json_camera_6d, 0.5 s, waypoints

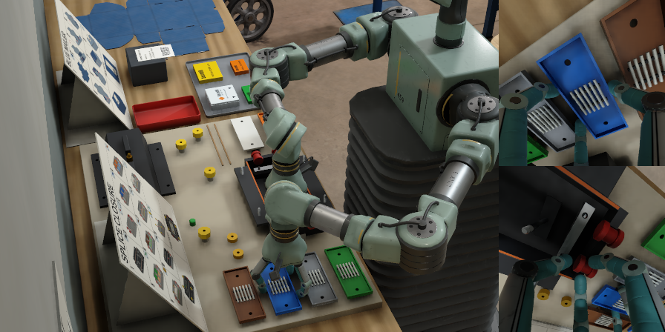R 86 127 1791, 3 81 58, 25 56 -79, 26, tips 0 -23 145, 18 9 143, -18 8 143. L 77 256 1683, 3 78 63, -96 19 -19, 70, tips 0 47 146, 34 -22 146, -35 -22 146. Base. Camera 1291, -2 -78 -62
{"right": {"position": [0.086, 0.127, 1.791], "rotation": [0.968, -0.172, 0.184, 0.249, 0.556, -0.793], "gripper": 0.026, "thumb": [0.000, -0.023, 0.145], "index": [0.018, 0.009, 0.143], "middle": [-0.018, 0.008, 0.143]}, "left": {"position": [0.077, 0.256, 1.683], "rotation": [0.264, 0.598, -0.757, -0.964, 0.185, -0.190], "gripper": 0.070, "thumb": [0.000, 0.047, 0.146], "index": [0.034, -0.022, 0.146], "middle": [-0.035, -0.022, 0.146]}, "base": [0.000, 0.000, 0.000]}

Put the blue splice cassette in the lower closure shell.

{"right": {"position": [0.086, 0.114, 1.785], "rotation": [0.968, -0.174, 0.183, 0.250, 0.558, -0.791], "gripper": 0.055, "thumb": [0.000, -0.029, 0.147], "index": [0.033, 0.020, 0.148], "middle": [-0.032, 0.020, 0.148]}, "left": {"position": [0.076, 0.256, 1.682], "rotation": [0.256, 0.599, -0.759, -0.966, 0.180, -0.183], "gripper": 0.055, "thumb": [0.000, 0.035, 0.145], "index": [0.031, -0.012, 0.144], "middle": [-0.031, -0.011, 0.144]}, "base": [0.000, 0.000, 0.001]}
